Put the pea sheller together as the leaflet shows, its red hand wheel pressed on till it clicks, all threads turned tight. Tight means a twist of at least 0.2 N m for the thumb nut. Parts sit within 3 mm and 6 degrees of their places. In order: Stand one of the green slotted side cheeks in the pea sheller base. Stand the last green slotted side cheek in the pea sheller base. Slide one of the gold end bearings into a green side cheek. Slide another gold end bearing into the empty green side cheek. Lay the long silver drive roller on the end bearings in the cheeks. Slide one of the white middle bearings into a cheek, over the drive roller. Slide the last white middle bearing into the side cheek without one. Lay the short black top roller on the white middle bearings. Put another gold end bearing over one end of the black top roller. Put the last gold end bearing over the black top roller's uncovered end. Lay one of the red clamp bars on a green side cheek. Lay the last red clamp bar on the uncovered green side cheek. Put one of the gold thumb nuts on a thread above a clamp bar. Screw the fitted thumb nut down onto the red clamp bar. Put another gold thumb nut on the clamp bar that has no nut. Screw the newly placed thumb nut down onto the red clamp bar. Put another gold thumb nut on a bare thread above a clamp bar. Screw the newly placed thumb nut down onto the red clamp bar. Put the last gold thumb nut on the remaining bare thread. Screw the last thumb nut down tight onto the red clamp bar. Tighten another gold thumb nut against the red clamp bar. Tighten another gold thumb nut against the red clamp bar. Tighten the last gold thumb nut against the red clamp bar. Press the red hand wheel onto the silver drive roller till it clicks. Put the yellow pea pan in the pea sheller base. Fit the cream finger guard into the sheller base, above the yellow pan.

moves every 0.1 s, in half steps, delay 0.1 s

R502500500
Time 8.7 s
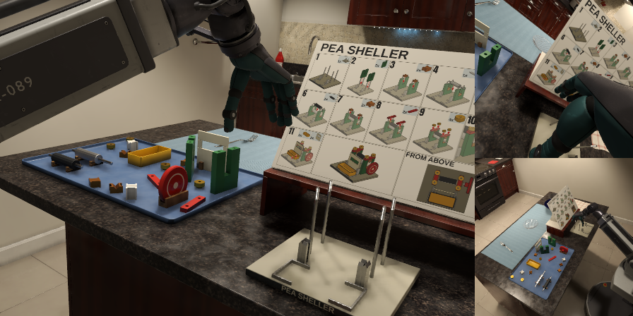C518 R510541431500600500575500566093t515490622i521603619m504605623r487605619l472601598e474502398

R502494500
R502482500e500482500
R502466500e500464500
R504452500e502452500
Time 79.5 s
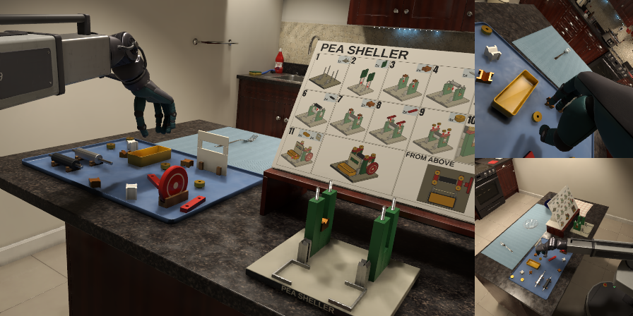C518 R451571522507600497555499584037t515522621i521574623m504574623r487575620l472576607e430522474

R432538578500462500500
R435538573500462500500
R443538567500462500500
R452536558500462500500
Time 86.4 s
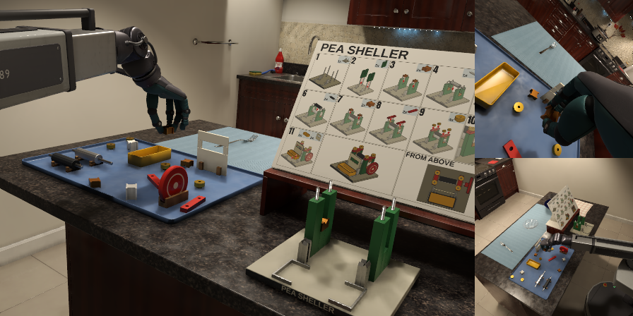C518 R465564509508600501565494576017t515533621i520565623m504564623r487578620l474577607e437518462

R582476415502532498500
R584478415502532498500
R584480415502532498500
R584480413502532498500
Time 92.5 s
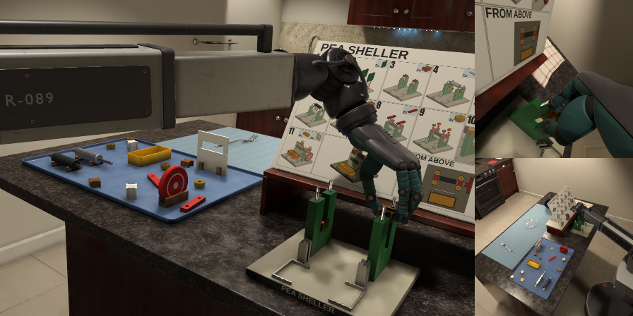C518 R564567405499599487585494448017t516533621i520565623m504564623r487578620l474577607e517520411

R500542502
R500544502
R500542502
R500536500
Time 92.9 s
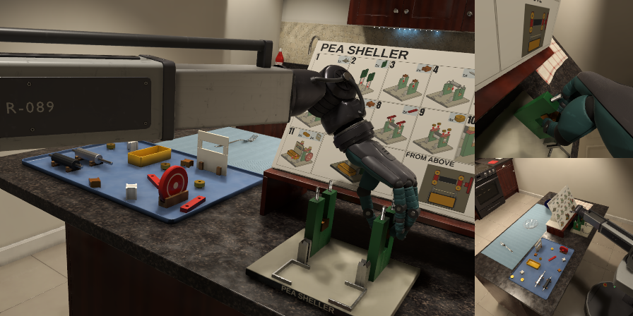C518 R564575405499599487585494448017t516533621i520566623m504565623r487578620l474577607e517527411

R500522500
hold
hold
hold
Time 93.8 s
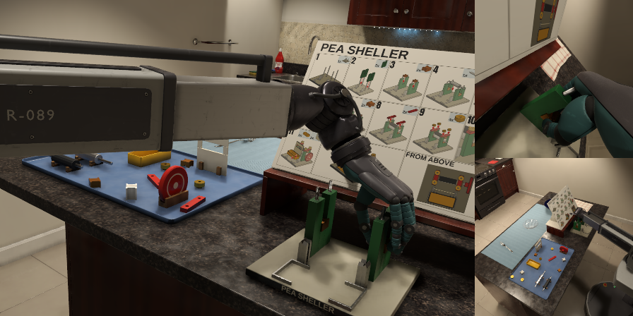C518 R564580405499599487585494448021t516531621i521568623m504567623r487578620l474577607e517531412

Ri500500499m500501500r500502500l500502500
R500500500t500495500i500505500m500505500r500505500l500504499
Rt500493500i500508499m500507500r500506500l500503500
Ri500505499m500505499r500503500l499499500
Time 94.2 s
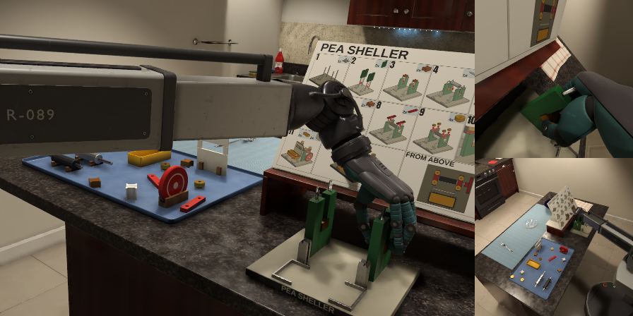C518 R564580405499599487585494448027t516528621i521570624m504570623r487582620l474581607e517531411

Rt500496501i500501500m500502500l499497501
R502496500t500497500m500501500
R502476500t500494500i500503500m500504500r500503500l500502500
R502454500r500502500l500502500
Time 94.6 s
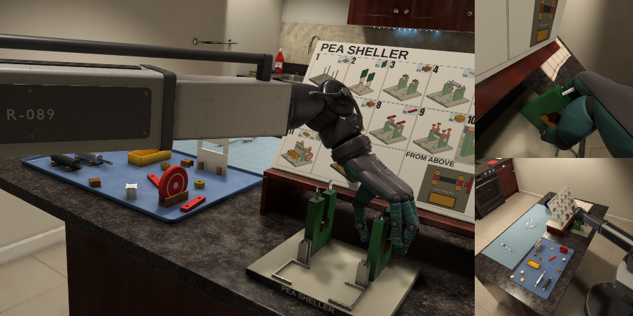C518 R564579405499599487585494448036t515523622i521573623m504573623r487584620l473579607e517531411

R502436500l500501500
R498426502500498502500r500499500l500499500
R487414513502490502500r500498500
R470410526502480500500r500497500
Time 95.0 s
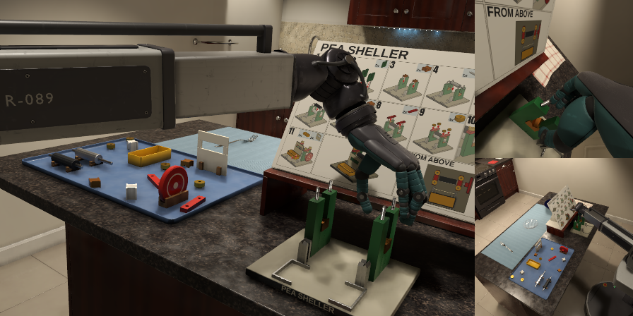C518 R563565405498599488586495449044t515518622i521577623m504577623r487586620l473579607e517520411

R445424544502474500500r500497500
R426444560502472500500r500497500
R415466571502474502500r500497500
R412478575502474502500r500497500l500499500
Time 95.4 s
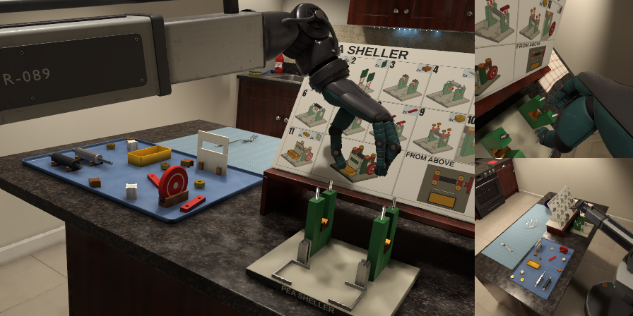C518 R551551415501599489594495465044t515518622i521577623m504577623r487582620l473579607e505507413

R412488575502476502500r500497500
R410494575502476502500r500497500l500501500
R410502575502476502500l500501500
R410506575502476502500
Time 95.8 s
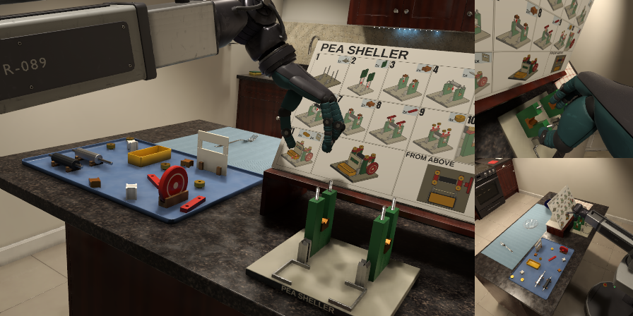C518 R532548431502599490598496482044t515518622i521577623m504577623r487579620l473579607e487504421

R410508575502478502500
R410510575502478502500
R410512575504478504500
R409514573504478504500
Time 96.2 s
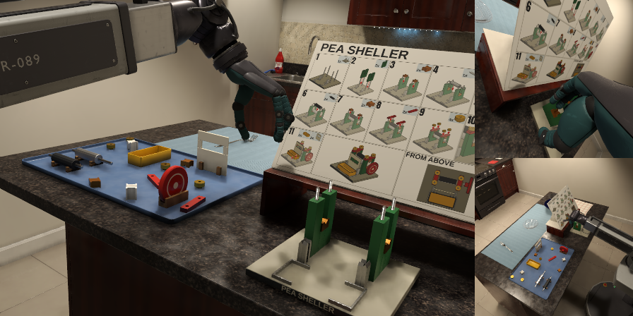C518 R513550446504600491600496498044t515518622i521577623m504577623r487578620l473579607e470505428

R409516573502478504500
R411518573502480502500
R411520573502480502500
R411520573502478504500
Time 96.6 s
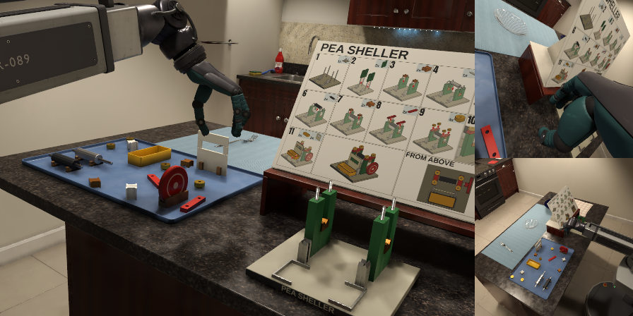C518 R494553461504600493599497513044t515518622i521577623m504577623r487578620l473579607e454507436

R411520573502478504500
R411522573502480504500
R413524573502480504500
R412524575502478504500
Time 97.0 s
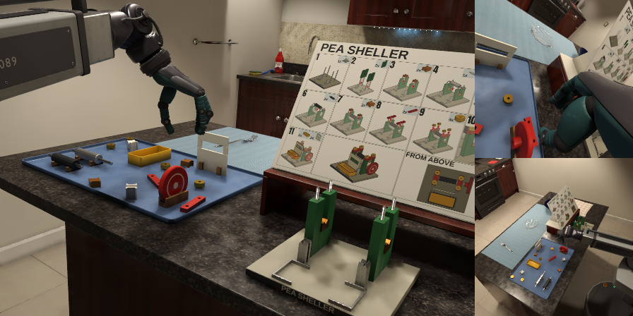C518 R475557477503600495596498527044t515518622i521577623m504577623r487578620l473579607e440510444

R413524573502478504500
R411526571502478504500
R413526571502478502500
R415526571502478502500
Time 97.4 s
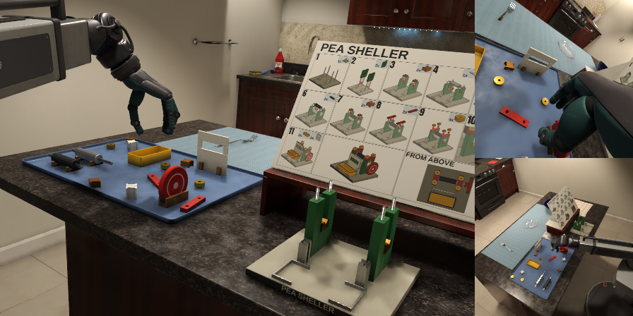C518 R456562492503600496591499542044t515518622i521577623m504577623r487578620l473579607e426514454

R413528573502478504500
R413530571502478504500
R413530571502478504500
R415530571502478504500
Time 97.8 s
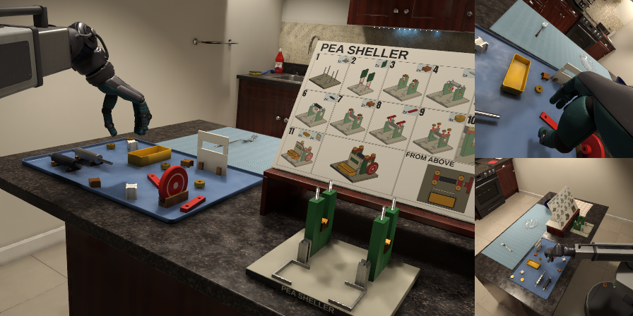C518 R437568507503600497583500556044t515518622i521577623m504577623r487578620l473579607e414519463

R417532571502476504500
R415534571502474504500
R417536569502474504500
R423536564502472504500
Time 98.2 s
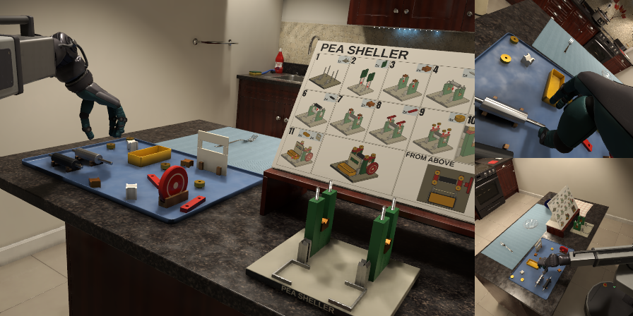C518 R419575521501600498572501569044t515518622i521577623m504577623r487578620l473579607e402524474

R444530549502474504500
R462526533502478504500
R485514515
R498504504500496502500
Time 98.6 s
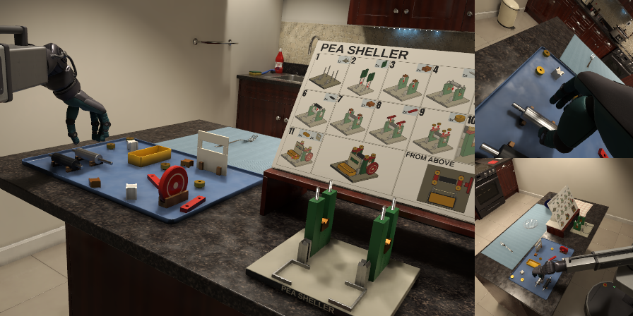C518 R407581531500600498559501580044t515518622i521577623m504577623r487578620l473579607e395529481

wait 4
R504500500
hold
hold
R504502500
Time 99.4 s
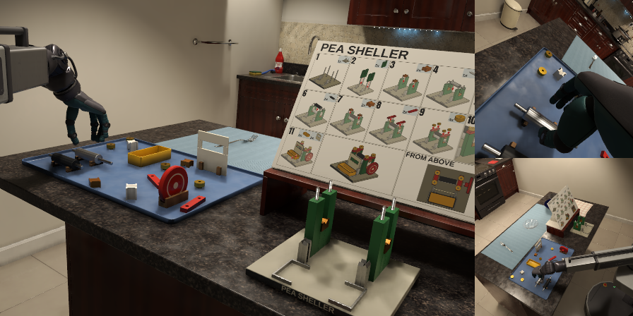C518 R408581531499600498559502581044t515518622i521577623m504577623r487578620l473579607e395530482

R504514500502500500500
R504526500
R504534500502498500500
R504536500
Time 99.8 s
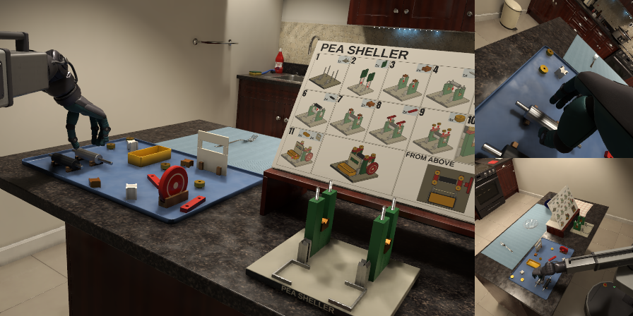C518 R408584531500600499559501581044t515518622i521577623m504577623r487578620l473579607e395532481

R504532498
R502526500
R502516500
hold
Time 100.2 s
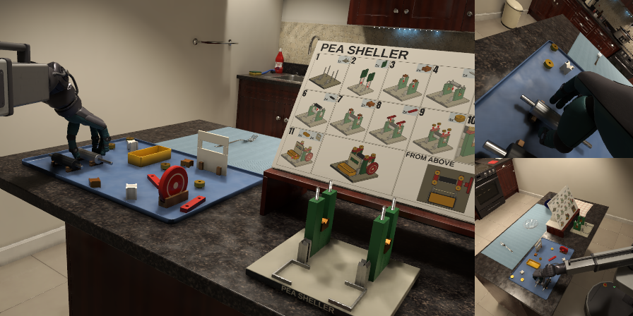C518 R408591531500600500558500581044t515518622i521577623m504577623r487578620l473579607e395538481

hold
hold
Rt500503500i500497500m500497500r500496500l500489501
Rt500504500i500495500m500495500r500495500l500488501
Rr500494500l500490501
